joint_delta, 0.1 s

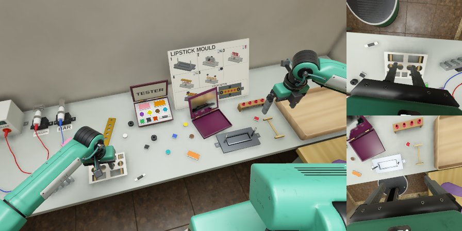R joints 116 64 -97 119 -72 98 -124, 468 -306 242, 0 0 -100, 0 -100 0, 110. L joints 110 75 -115 120 -89 83 38, 466 394 85, 0 0 -100, 10 100 0, 38. Torso joints 598. Base. Camera 56 218 886, 59 -15 -80, -25 -97 0

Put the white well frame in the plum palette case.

L477505492499480478551500 B500500500
